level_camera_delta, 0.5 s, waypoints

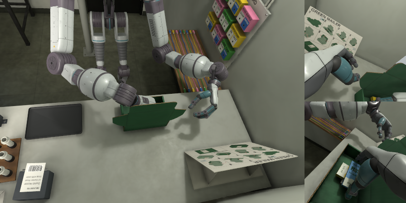R 106 926 473, 0 100 0, 99 0 17, 119, tips 21 -13 152, 30 129 154, 6 129 155. L 352 816 445, -78 47 -41, -46 1 89, 24, tips 21 -36 153, 30 -80 154, 6 -80 154. Base. Camera 1005, 14 86 50, 99 -16 0

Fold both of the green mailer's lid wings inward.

R449445508512523500474t500514502i500481501m500485500 L500499500t500499500i500500500m500500500
